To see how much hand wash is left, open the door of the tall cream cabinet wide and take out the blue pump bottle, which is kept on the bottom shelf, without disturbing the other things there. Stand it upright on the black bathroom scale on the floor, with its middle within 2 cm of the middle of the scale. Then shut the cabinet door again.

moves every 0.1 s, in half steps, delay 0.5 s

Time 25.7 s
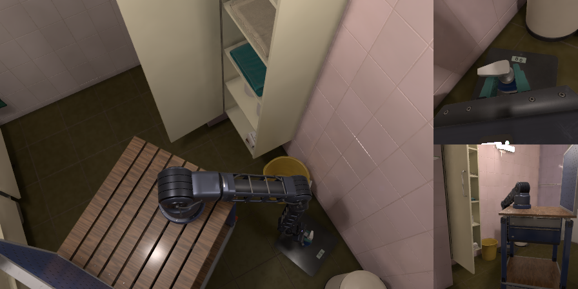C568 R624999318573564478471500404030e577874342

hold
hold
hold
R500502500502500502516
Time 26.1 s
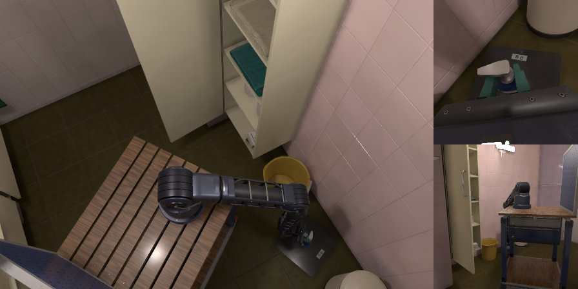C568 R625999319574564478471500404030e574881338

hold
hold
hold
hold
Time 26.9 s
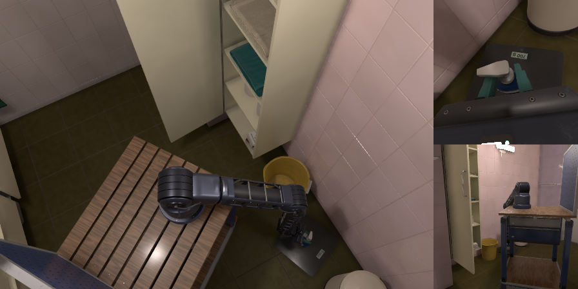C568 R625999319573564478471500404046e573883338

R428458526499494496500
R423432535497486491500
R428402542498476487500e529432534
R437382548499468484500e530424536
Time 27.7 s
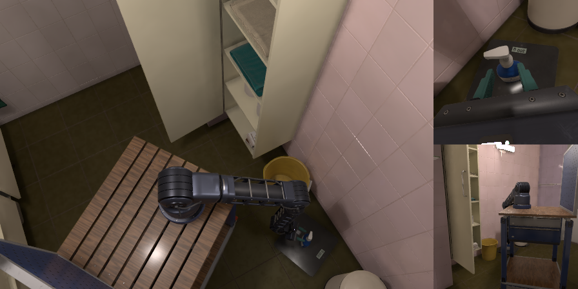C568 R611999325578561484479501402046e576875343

R472358556504458491500
R478356557503460494500
R482356556502464498500
R488356555502466502500
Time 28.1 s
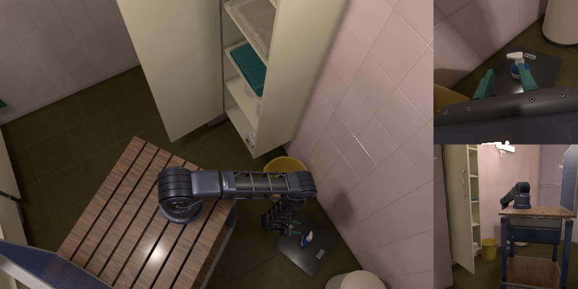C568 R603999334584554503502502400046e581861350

R492358555499468508500
R494360554496472511500
R494362558496474513500
R491364559493478515500
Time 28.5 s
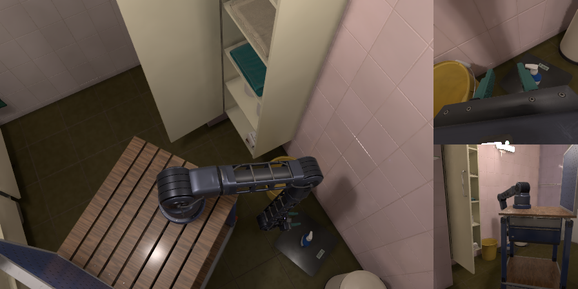C568 R599992342583552520522503402046e584845359

R488366565493482517500
R484368568491484517500
R477374571489488516500
R470378576489490516500
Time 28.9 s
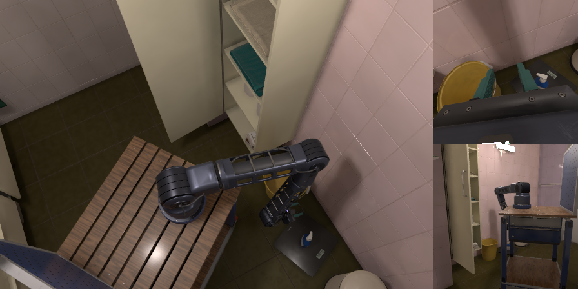C568 R598969351576556532537503407046e584821369

R459386584489494514500
R452392589489496514500
R441402593490500512500
R434408594490502510500
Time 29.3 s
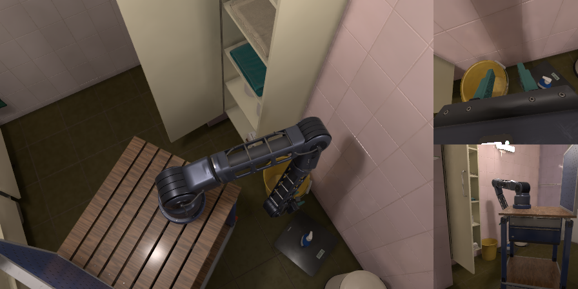C568 R596948361567565536545503411046e578793379

R426418596490504508500
R419424599493504507500
R415430601493504505500
R411436600493506503500
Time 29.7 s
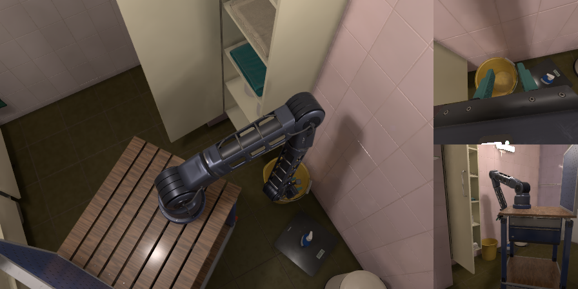C568 R587928377560573533547501412046e565768389

R407440599493506503500
R403444599494508501500
R400448596496508501500
R396452595496508499500
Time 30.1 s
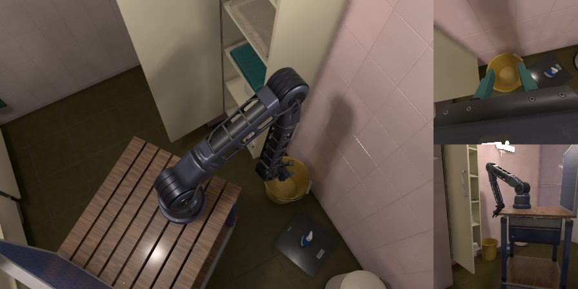C568 R574916393558576529545499411046e548750401

R392456593496508499500
R390458592496508497500
R387462589498508498500
R383464585498508498500
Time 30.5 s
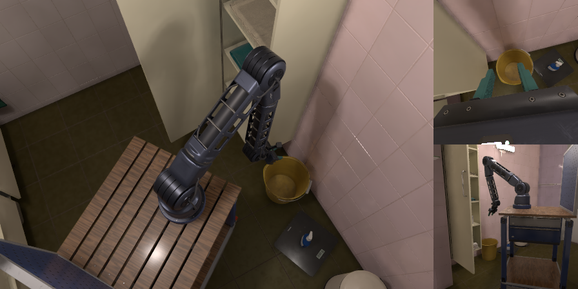C568 R561908407559577524542497409046e527739414

R380466582499508496500
R376468580499508496500
R373470575499508494500
R370472568499506494500
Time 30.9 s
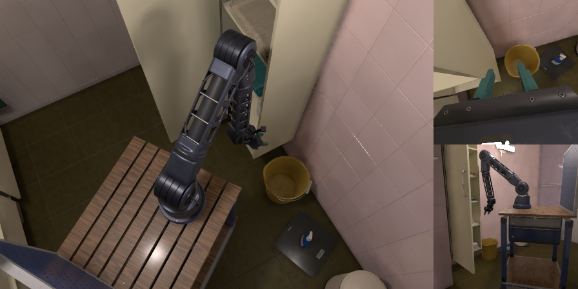C568 R543901422560577520538494408046e503731423

R366476559499504492500
R363478553501504492500e375490504
R360482544502502490500
R366486535504502491500
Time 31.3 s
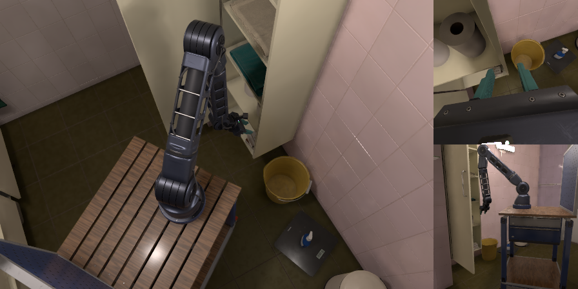C568 R521895437563575516533493406046e478726429

R401490521
R446494509
R481498503500500498500
hold
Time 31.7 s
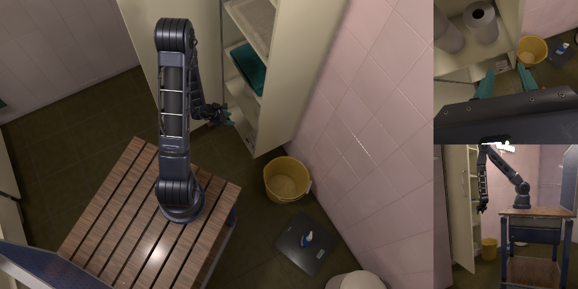C568 R499891446567572516531492405046e456724430

hold
hold
R455498504503500496500
R407496508503498492500
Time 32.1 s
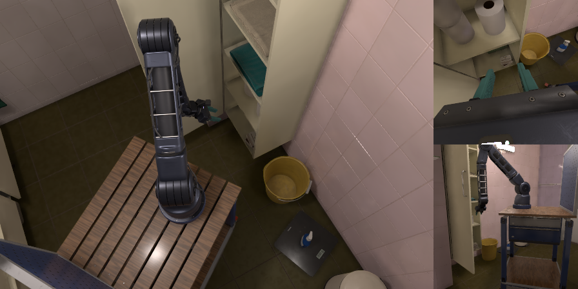C568 R490891448569570516531492405046e447724430

R366496509506496489500
R355498505506496487500
R352502498508496487500
R351504494508494487500
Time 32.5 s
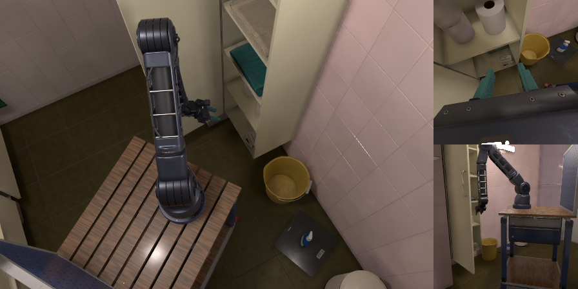C568 R489891448570570516530492405046e446724430

R351508492508494489500
R351510494510492492500
R352514496509492494500
R352516500507492495500
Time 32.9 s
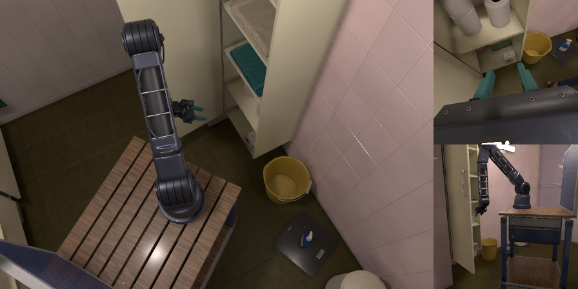C568 R464890449574564521532494406046e429727430

R354518509507494497500
R352522518504494499500
R356524533504496501500
R361528548502496502500
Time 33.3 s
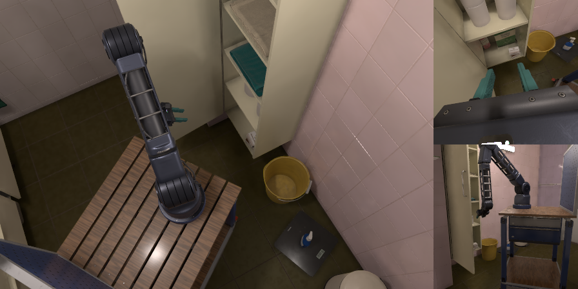C568 R440892448576559527536497407046e412732429

R376530567501498504500
R394530583
R423528600502498500500
R449526613503496496500
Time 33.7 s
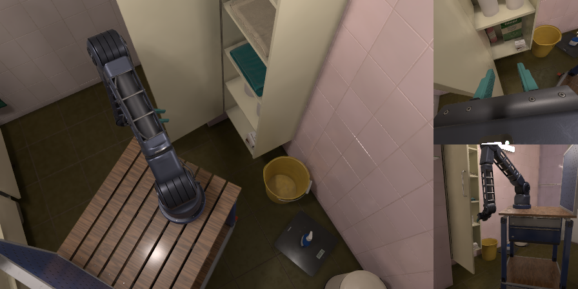C568 R419895451576557531538498408046e400739429

R480524622506496491500
R508520625506496487500
R529518611506498487500
R541512591506498489500
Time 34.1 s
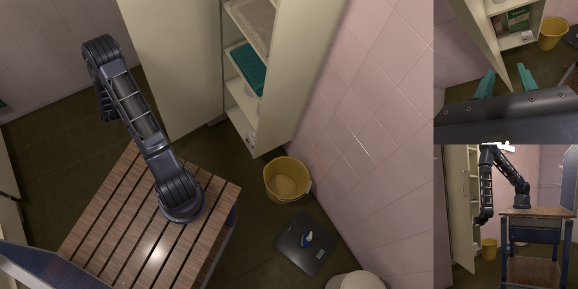C568 R401900463575558531539499408046e394747432

R549508553
R550504525503500496500
R538502505
R522500500
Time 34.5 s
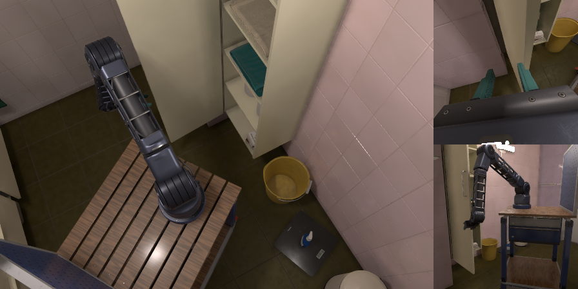C568 R400904485578552534540499409046e393756437

hold
hold
hold
R509500483
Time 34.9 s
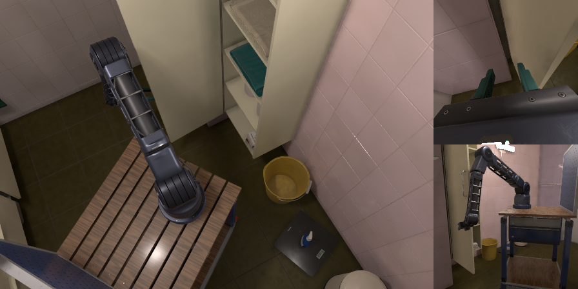C568 R407905489579550535540500408046e395759440

R520500465500502500500
R529500450
R536500444500504500500
R549500430500504500500
R564500414500506502500
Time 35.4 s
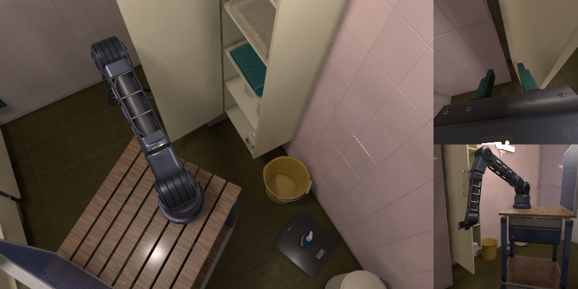C568 R408905489579550535540500408046e396758440

R582502403500508502500
R596502397500508502500
R607502399498508502500
R615500405498508502500
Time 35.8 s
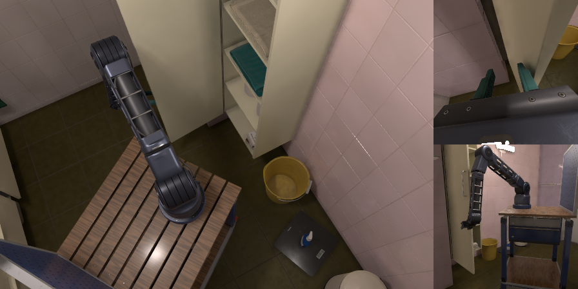C568 R413905482580550534539500408046e396756439

R621500412498508502500
R626500419500510502500
R631500428500510502500
R635500437500508502500
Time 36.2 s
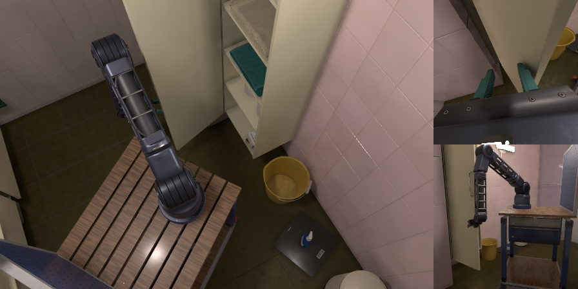C568 R428905464580551531536500407046e400752438

R640500446498508502500
R643500452498508502500
R643500461500508502500
R644500467500508502500
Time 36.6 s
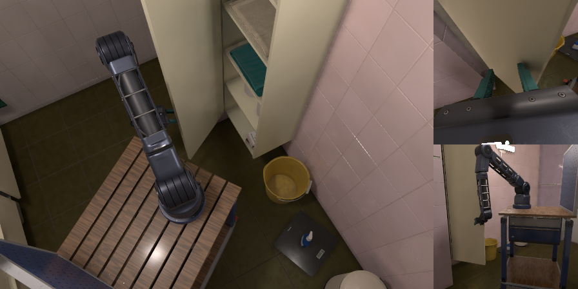C568 R445905452581552527532500405046e406750440

R646500469500508502500
R647500471498508502500
R647500471500508502500
R645500471500508502500
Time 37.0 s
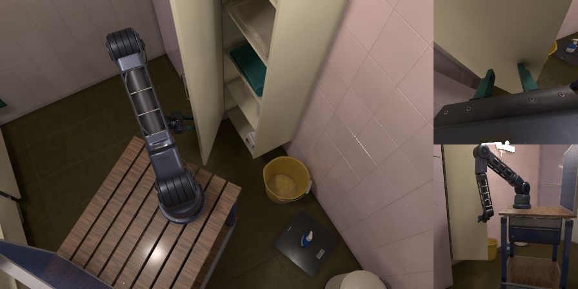C568 R471905443582553523527500404046e416750444

R643498471
R638498476500506500500
R623498483500506500500
R605500492500506500500
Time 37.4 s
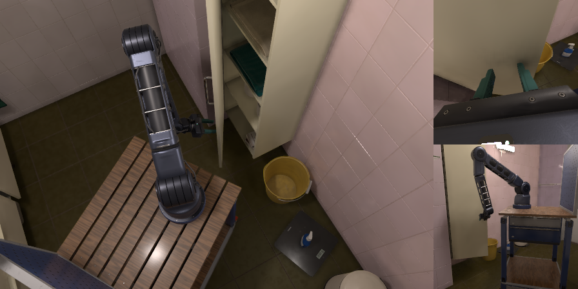C568 R491906438582554520523500403046e431751449

R585500503500504502500
R572500509500504502500
R561498513
R552498513
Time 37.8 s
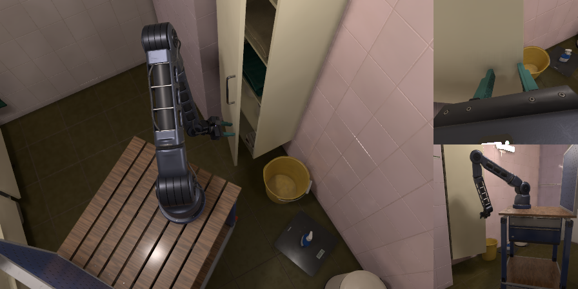C568 R514905434582555517520500402047e448753451

R534498512500502500500
R519500507
hold
hold
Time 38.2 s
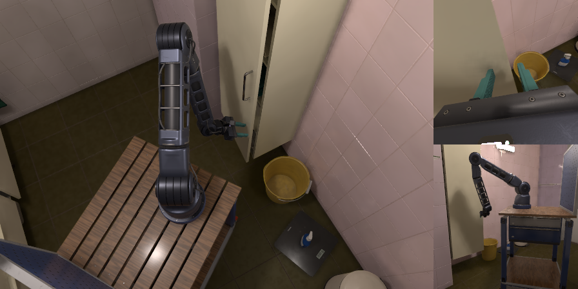C568 R528906434582555514517500401046e458753451

R481502493
R456502484
R425504475
R412504468
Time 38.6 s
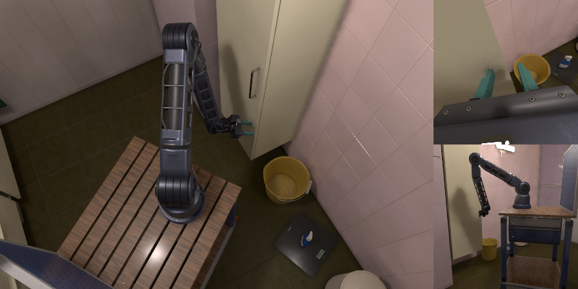C568 R534905435582556513516500401046e461752451

R416506471e448510505
R432504474
R456504484
hold
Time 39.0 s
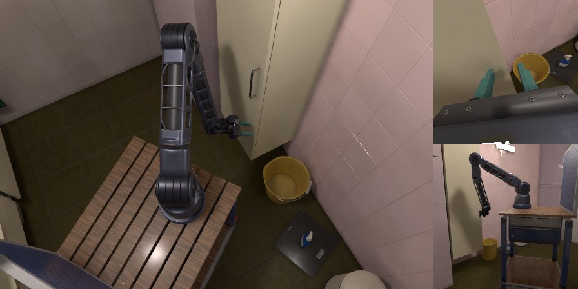C568 R528906434582556513516500401046e457753451

hold
hold
hold
R500500500500498500500
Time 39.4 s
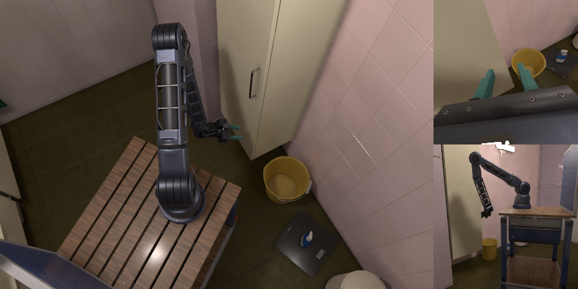C568 R516906429582555513516500401046e449754452

hold
hold
hold
hold
hold
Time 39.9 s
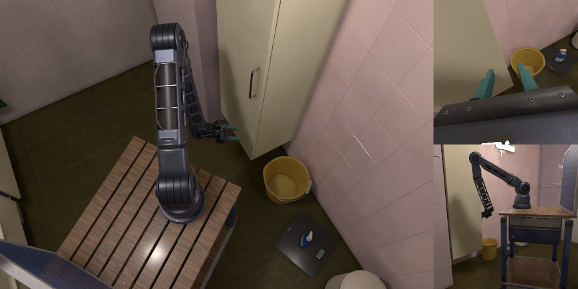C568 R515907429582555514516500401046e449754452

hold
hold
hold
hold
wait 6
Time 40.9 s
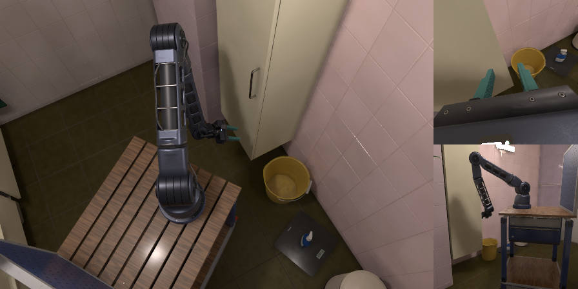C568 R515907429582555514517500401046e449754452

done
